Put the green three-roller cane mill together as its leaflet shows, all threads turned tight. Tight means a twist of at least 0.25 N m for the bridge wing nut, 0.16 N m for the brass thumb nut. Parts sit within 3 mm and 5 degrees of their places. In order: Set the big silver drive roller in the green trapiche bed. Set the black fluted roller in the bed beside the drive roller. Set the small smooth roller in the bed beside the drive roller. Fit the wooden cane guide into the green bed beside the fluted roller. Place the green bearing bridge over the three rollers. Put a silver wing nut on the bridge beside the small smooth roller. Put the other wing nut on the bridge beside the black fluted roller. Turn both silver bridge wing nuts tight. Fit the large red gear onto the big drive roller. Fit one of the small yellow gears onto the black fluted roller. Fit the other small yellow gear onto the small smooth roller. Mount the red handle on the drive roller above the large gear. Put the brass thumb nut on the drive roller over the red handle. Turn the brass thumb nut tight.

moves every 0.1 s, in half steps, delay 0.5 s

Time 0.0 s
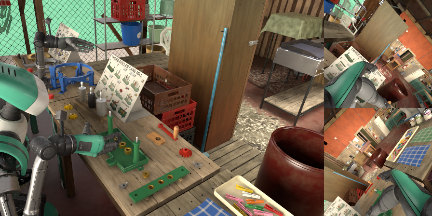C530 R455636444514522597596520482096t515488623i521606624m504606625r487607622l472604602e404700375 L408610588591518462464490407096t515512623i521394624m504394625r487393622l472396602e331676610

hold
R498496500 L498496500
R496486498e490484493 L496486498e496488498
R496474498500500498500e481470489 L494474498500500498500e496478496
R494460496e475458489 L492460498e496468494
R496456498e475450491 L494456498e496460494
R498448498e475440489 L496448498e490448493
R498444500500500500500e475434487 L498444498e484442493
R498442500e477432487 L500442500500500500500e482440493
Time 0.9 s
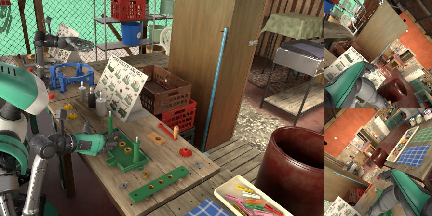C530 R455633443514522597596519482096t515488623i521606624m504606625r487607622l472604602e402696374 L407607588591518462464491407096t515512623i521394624m504394625r487393622l472396602e330673610

R500446500e477436489 L498446500e488446495
R500454500e479444491 L500452502e496454494
R500460500e482450495 L502458500e498460494
R502460500e482450495 L502460500e496460494
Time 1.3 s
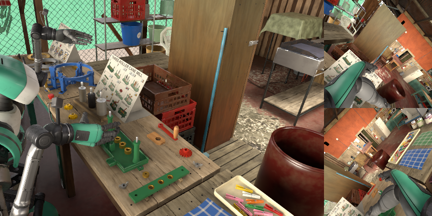C530 R454623443514521597597519482096t515488623i521606624m504606625r487607622l472604602e397684372 L406596588591517462463491407096t515512623i521394624m504394625r487393622l472396602e328663608

R502454500e482446493 L500456500e494456494
R500454500e482444493 L498454500e494454494
R500454500e484444493 L500454502e496454494
R500458500e484448493 L500456502e496458494
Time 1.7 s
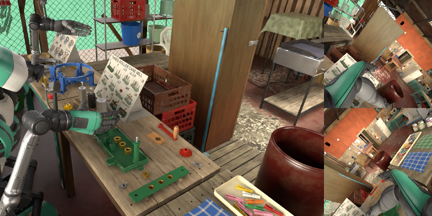C530 R454611443514521597597519482096t515488623i521606624m504606625r487607622l472604602e393672370 L406585588591517462463491407096t515512623i521394624m504394625r487393622l472396602e326653607

R502460500e484448493 L502458500e496458494
R502458500e484446493 L502458500e496458494
R500456500e486446493 L502456500e498456494
R500458500e488448493 L502458502e498458494
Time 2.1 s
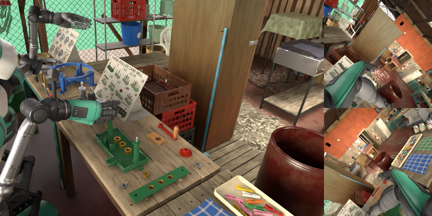C530 R454603443514521597597519482096t515488623i521606624m504606625r487607622l472604602e389660369 L406576588591517462463491407096t515512623i521394624m504394625r487393622l472396602e325643606

R502460500e488448493 L502460502e498460494
R502462500e488450495 L502462502e500462494
R502462500e488450495 L500462500e500462494
R502460500e488448493 L500460500e500460494
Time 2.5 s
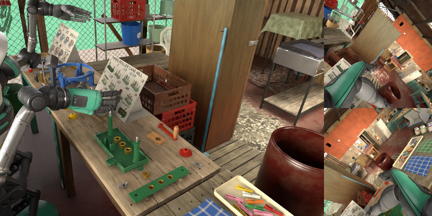C530 R454593443514521597597519482096t515488623i521606624m504606625r487607622l472604602e386649367 L406567588591517462463491407096t515512623i521394624m504394625r487393622l472396602e324634605

R500460500e487446491 L502460500e502460494
R500462500500502502500e487446491 L502462502500500502500e504462494
R502470500e486452493 L502468502e504468494
R504476500e486460495 L502476502e502478492
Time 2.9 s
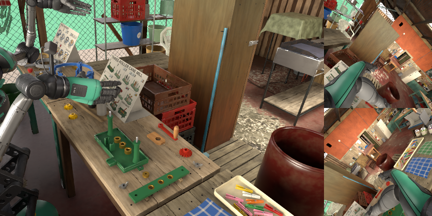C530 R455585443514521597597519482096t515488623i521606624m504606625r487607622l472604602e384638366 L407559588591517462463491407096t515512623i521394624m504394625r487393622l472396602e324626604

R502488500e488474493 Le504490494
L502498500
hold
R502496500
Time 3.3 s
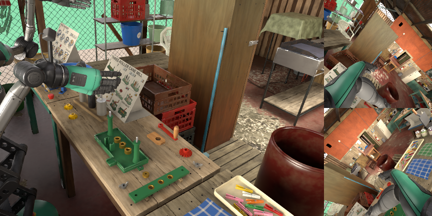C530 R455579444514521597596520482096t515488623i521606624m504606625r487607622l472604602e381628365 L407552588591518462463491407096t515512623i521394624m504394625r487393622l472396602e324619603

hold
L498496500
R498496500506498506500 L502504498504500500500
R502494502519496517500 L514522495512502501500
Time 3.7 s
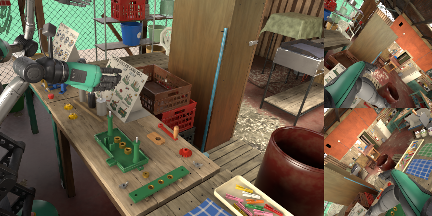C530 R455577444514521597596520482096t515488623i521606624m504606625r487607622l472604602e379625364 L408551588591518462463491407096t515512623i521394624m504394625r487393622l472396602e325618602

R504494504532496528500 L529542490524506503500
R506492504540494534500 L543562487538508502500
R508492502542494538500 L551578481550512503500
R510488499545492541500 L553586477558518503500
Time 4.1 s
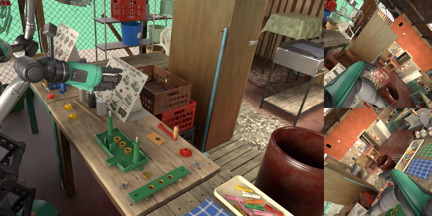C530 R455577444513520597596522482096t515488623i521606624m504606625r487607622l472604602e379625364 L408551588591519462463492407096t515512623i521394624m504394625r487393622l472396602e325618602

R512488497547492543500 L552588471562522504500
R512486495549492545500 L550590467564524504500e471540484
R513486491549492547500 L548590465564528504500e465526490
R515484489549490549500 L544590461562532504500e466512494
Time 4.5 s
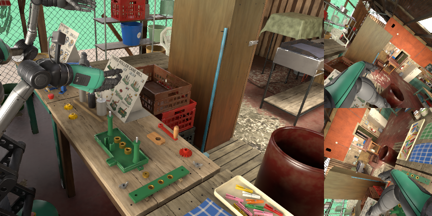C530 R456575444508496600589545495096t515488623i521606624m504606625r487607622l472604602e381629367 L416564585588529463458514410096t515512623i521394624m504394625r487393622l472396602e323627600

R517486487551490549500 L542590457560534506500
R519484487551490549500 L539590456558536506500
R523488483551488549500 L535592454555538507500
R523486481551488549500 L529590452551540507500
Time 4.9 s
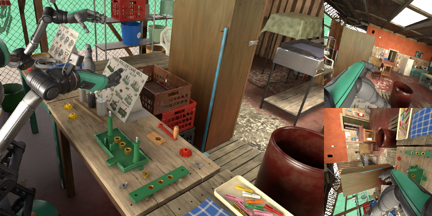C530 R459571442509461591567571523096t515488623i521606624m504606625r487607622l472604602e384633370 L427586577580549466441553439096t515512623i521394624m504394625r487393622l472396602e317636597

R525488478551486549500 L525590450547540507500
R527488478551486547500 L523592453542538505500
R529488476551486547500 L519590455536534506500
R529490476551486547500 L516582459528528506500
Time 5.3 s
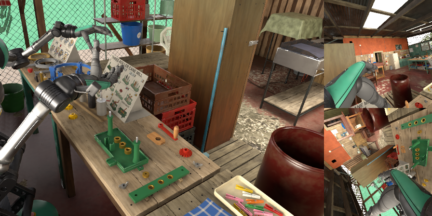C530 R463567439519437576541575551096t515488623i521606624m504606625r487607622l472604602e385638375 L433603569571563469430567476096t515512623i521394624m504394625r487393622l472396602e312634598

R530494474553486547500 L510564467520522505500
R532498474553486547500 L507544478512514503500
R532498474553484547500 L503524488506508502500
R534500474555484545500 L500510494
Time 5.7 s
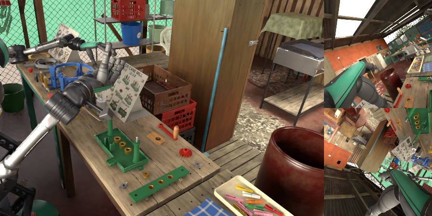C530 R470564434537423552511559580096t515488623i521606624m504606625r487607622l472604602e387642379 L437623559561574473427566517096t515512623i521394624m504394625r487393622l472396602e314631599

R534504474555486545500
R537510476555486545500e499520522
R537512478555486543500
R537516480557488543500
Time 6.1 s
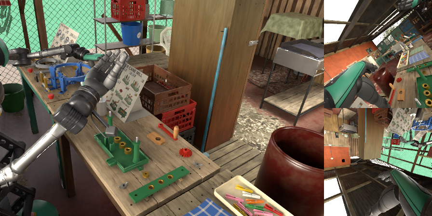C530 R477563427559424527487524596096t515488623i521606624m504606625r487607622l472604602e387645382 L439633553556578474428562532096t515512623i521394624m504394625r487393622l472396602e317634598

R535522482555490545500
R533528486555490545500 L500500500
R531530490555492545500
R530536496555494547500
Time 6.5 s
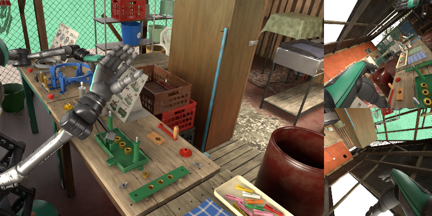C530 R485565421579439507475479595096t515488623i521606624m504606625r487607622l472604602e387649386 L438633553556579474429562533096t515512623i521394624m504394625r487393622l472396602e317634598

R526542502555496547500
R518548507553498549500
R509556513549500551500
R499562522547504553500
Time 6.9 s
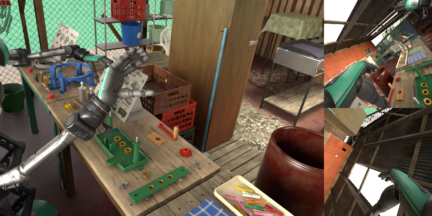C530 R493572417594467494482437575096t515488623i521606624m504606625r487607622l472604602e386649385 L438634553556579474429562533096t515512623i521394624m504394625r487393622l472396602e317634598

R488568529543506555500
R472572536540506558500
R458574537534506558500
R448572537527506554500
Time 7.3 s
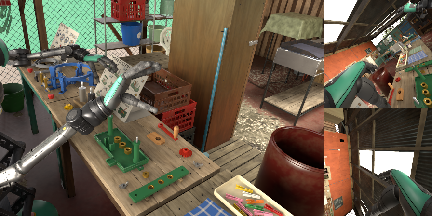C530 R498585419599509491512410541096t515488623i521606624m504606625r487607622l472604602e383644377 L438634553556579474429562533096t515512623i521394624m504394625r487393622l472396602e317634598

R444564533521506549500
R444554527515506543500e504496502
R447544523510506537500e506496500
R453536517508506530500
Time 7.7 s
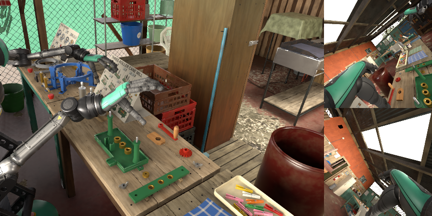C530 R493600426589544495545412516096t515488623i521606624m504606625r487607622l472604602e383640374 L438634553556579474428562533096t515512623i521394624m504394625r487393622l472396602e317634598

R463526512505504522500
R480510507503502512500
hold
hold
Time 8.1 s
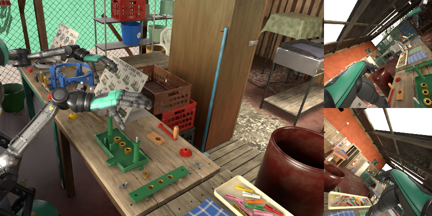C530 R481612432572570499570428504096t515488623i521606624m504606625r487607622l472604602e383640374 L438633553556579474429562533096t515512623i521394624m504394625r487393622l472396602e317634598

hold
hold
hold
Lr500501500
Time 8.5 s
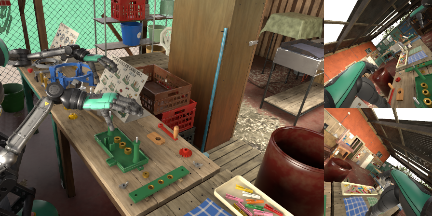C530 R476616434564577500577436500096t515488623i521606624m504606625r487607622l472604602e384640375 L438633553556579474429562533096t515512623i521394624m504394625r487393622l472396602e317634598

Li501500500m501500500r500518501l500505503
Li502500500r500547490l503533506
Lm502500500r502563461l507560489
Li502500500r503546449l507559460
Lr502521459l503532455
Lr501503482
Ll500498489
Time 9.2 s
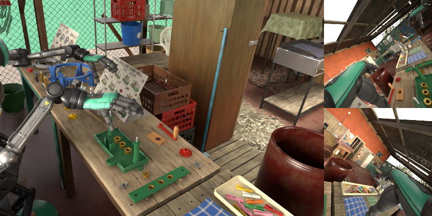C530 R476616434564577500577436500096t515488623i521606624m504606625r487607622l472604602e384640375 L438634553556579474428562533096t515512623i522394624m504394625r487403623l472398604e317634598

Lr500499495l501500495
Rr500499500
Ri501500500m501500500r500482501l500494503 Lr500500498l500500498
Ri502500500r501452490l503467507 Lr500500499
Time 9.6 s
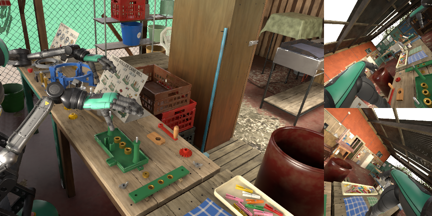C530 R476616434564577500577436500096t515488623i521606624m504606625r487607622l472604602e384640375 L438634553556579474429562533096t515512623i524395624m506394625r490460571l478462565e317634598

Rm502500500r502437461l507440489
Ri502500500r502454449l507442460
Rr502480458l502468454
Rr501497482l500493468
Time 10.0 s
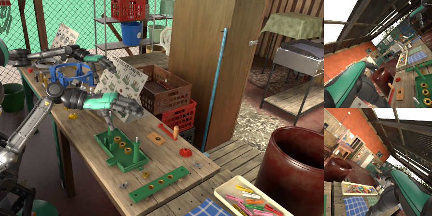C530 R476616434564577500577436500096t515488623i521606624m504606625r487606622l472604602e384640375 L438634553556579474428562533096t515512623i524395624m506394625r490460567l479461560e317634598

Rl501501489
Rr500501496l501501496
Rr500501496 B504496507
B512490520
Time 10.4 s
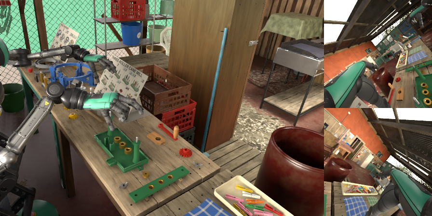C530 R476616434564577500577436500096t515488623i523606624m506606625r489541580l478539581e384640375 L438634553556579474429562533096t515512623i524395624m506394625r490460566l478461560e317634598

R504502498 B521482535
B529476548
B536472558
B540469565
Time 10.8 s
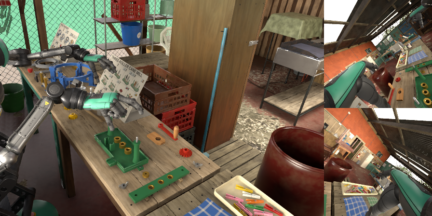C530 R476616434564577500577436500096t515488623i524605624m506606625r490540568l479539561e385640375 L438633553556579474429562532096t515512623i524395624m506394625r490460566l478461560e317634597

B540468566
B538470564
B534473557
B528477547
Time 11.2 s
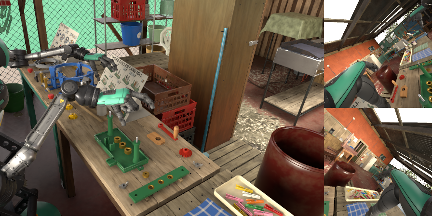C530 R491616446564576507576436509096t515488623i524605624m506606625r490540566l479539560e410640378 L440633561559578480425562524096t515512623i524395624m506394625r490460566l478461560e315634590

B520483533
B511491518
hold
hold
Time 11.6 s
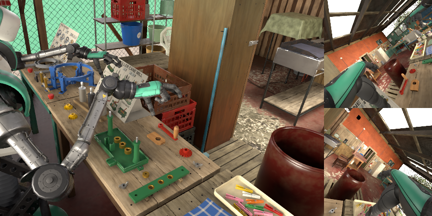C530 R513617471561577518573436523096t515488623i524605624m506606625r490540566l479539560e445640389 L442634574561579491422562510096t515512623i524395624m506394625r490460566l478461560e313634580

hold
hold
hold
hold
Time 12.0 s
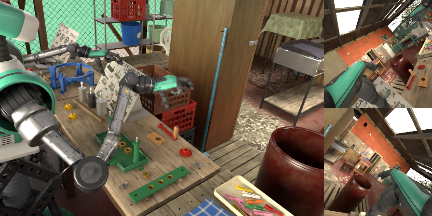C530 R522617483559577523571436529096t515488623i524605624m506606625r490540566l479539560e457640394 L443634580561579496421562504096t515512623i524395624m506394625r490460566l478461560e313634577

hold
L496498500
hold
hold
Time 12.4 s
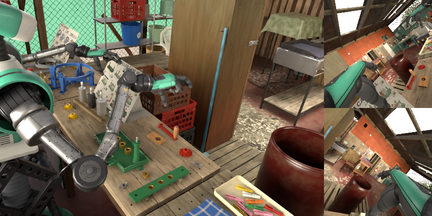C530 R520616483560577523571436529096t515488623i524605624m506606625r490540566l479539560e457640394 L442633580562578496422562504096t515512623i524395624m506394625r490460566l478461560e312634577

hold
hold
hold
hold
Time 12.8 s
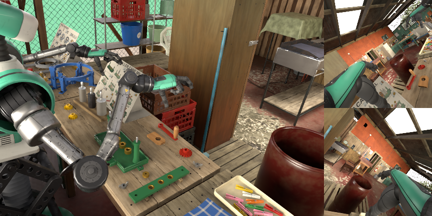C530 R520616483560577523571436529096t515488623i524605624m506606625r490540566l479539560e457640394 L442633580562579496422562504096t515512623i524395624m506394625r490460566l478461560e312634577

hold
L494514500508510506500t500497501i500506501m500503500
L486528503517522513500t500492501i500511501m500508500
L478538505525536523500t500488501i500507501m500512500
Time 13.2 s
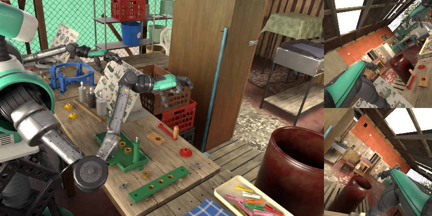C530 R521616483560577523571436529096t515488623i524605624m506606625r490540566l479539560e457640394 L442633580562579496422562504096t515512623i524395624m506394625r490460566l478461560e312634577

L474542506530548526500t500494501i500505500m500511500
L474544508532556528500t500495500i500504500m500505500
L476546507530558530500t500495501i500503500
L477546509526560530500t500479501i499509501m500507500r500500498l501500498
L477548509524562533500t500498500i500501500m500501500r500500499l501500500
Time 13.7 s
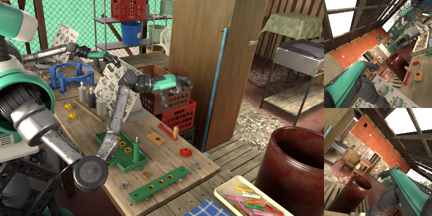C530 R521616483560577523571436529096t515488623i524605624m506606625r490540566l479539560e457640394 L438640581552585497418551527084t515503624i524404626m506403625r490460566l478461560e313633577

L479552511520564533500t500490500i500506500m500507500r500500499l501500499
L481556511516564531500t500509499i500496499m500497500r500500501l500500501
L483564511512564531500
L485570511510562531500t500508499
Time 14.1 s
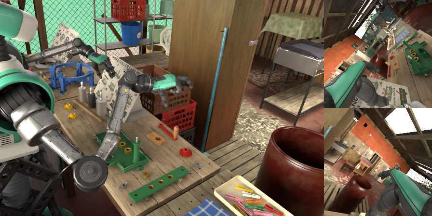C530 R521616483560577523571436529096t515488623i524605624m506606625r490540566l479539560e457640394 L433649582536593497428529563073t515496625i524408626m506407625r490460566l478461559e324634579

L490576509508550526500
L494578504505536520500
L498566502503520512500
L498544500
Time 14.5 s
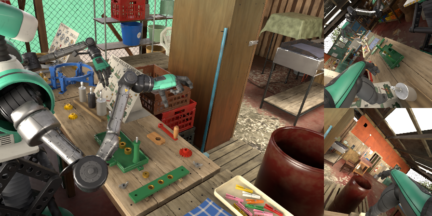C530 R521616483560577523571436529096t515488623i524605624m506606625r490540566l479539560e457640394 L428660585514599498461507592071t515495625i523409625m506409625r490460566l479461559e340633580

L500522500
hold
L500500500
hold
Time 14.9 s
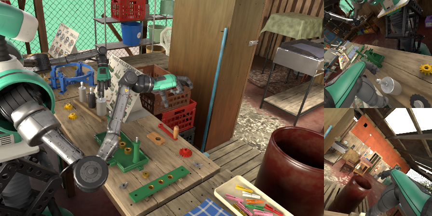C530 R521616483560577523571436529096t515488623i524605624m506606625r490540566l479539560e457640394 L426675586500600500488500599076t515498624i523408625m506408625r490460566l479461559e352634578

hold
L500514496
L502528494
L502538494
L502538496
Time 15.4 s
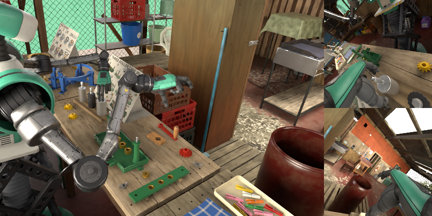C530 R521616483560577523571436529096t515488623i524605624m506606625r490540566l479539560e457640394 L426678586500600500488500599076t515499624i523408625m506408625r490460566l479461559e352635577

L500534498
L500524498
L500512500
hold
hold
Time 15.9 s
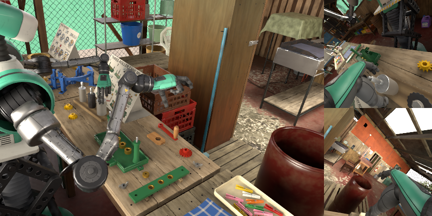C530 R521616483560577523571436529096t515488623i524605624m506606625r490540566l479539560e457640394 L426684585500600500488500599076t515499624i523408625m506408625r490460566l479461559e352637576

hold
hold
Lt500495500i500506500m500505500
hold
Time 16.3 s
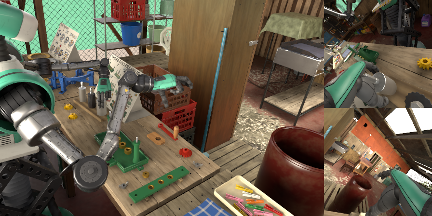C530 R521616483560577523571436529096t515488623i524605624m506606625r490540566l479539560e457640394 L426688585500600500488500599076t515499624i523408625m506408625r490460566l479461559e352638575

Lt500495500m500505500
Lt500495500i500505500m500505500
Lt500496500i500506500m500505500
Lt500496500m500505500
Lt500496500i500505500m500505500
Lt500496500i500505500m500505500
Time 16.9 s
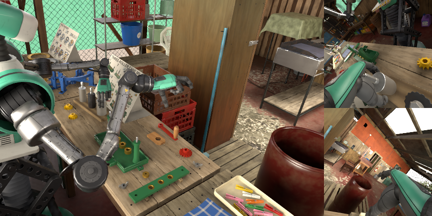C530 R521616483560577523571436529096t515488623i524605624m506606625r490540566l479539560e457640394 L426688585500600500488500599067t515494624i523413625m506412625r490460566l479461559e352638575

Lt500496500i500505500m500505500
Lt500496500i501500500m500505500
L500500500t500499500m500501500
Lt501483498i499509499m500508498r500500498l500500499
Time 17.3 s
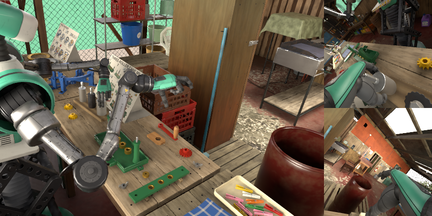C530 R521616483560577523571436529096t515488623i524605624m506606625r490540566l479539560e457640394 L426688585500600500488500599056t515490624i523419625m506418625r490460566l479461559e352638575

Lt502465492i498518497m500516495r500500497l501500497
Lt504454484i498524495m500522492
Lr500500497
Lt505454483i498526494m500524492r500500497l501500498
L498490498l501500498
L498474498m499524492r500500497l500500498
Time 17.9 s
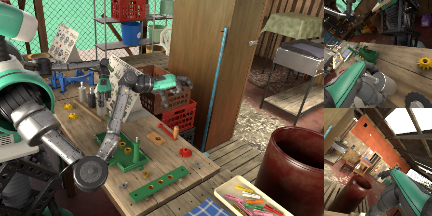C530 R521616483560577523571436529096t515488623i524605624m506606625r490540566l479539560e457640394 L427688585500600500488500599048t515485624i524421625m506423625r490460564l479461558e352638575

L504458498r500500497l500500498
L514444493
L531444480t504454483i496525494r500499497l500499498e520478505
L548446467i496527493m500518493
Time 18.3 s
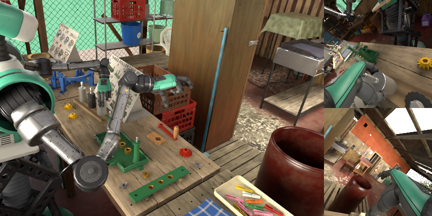C530 R521616483560577523571436529096t515488623i524605624m506606625r490540566l479539560e457640394 L426688585499600500488500599047t515485624i525422625m507423625r490460561l479461555e352638575

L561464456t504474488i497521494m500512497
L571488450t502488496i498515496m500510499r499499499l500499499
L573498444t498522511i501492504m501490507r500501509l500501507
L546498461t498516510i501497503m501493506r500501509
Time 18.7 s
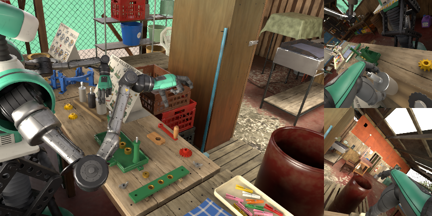C530 R521616483560577523571436529096t515488623i524605624m506606625r490540566l479539560e457640394 L431679583500600500488500599000t517450614i522441622m505444618r490460558l479460553e354635576

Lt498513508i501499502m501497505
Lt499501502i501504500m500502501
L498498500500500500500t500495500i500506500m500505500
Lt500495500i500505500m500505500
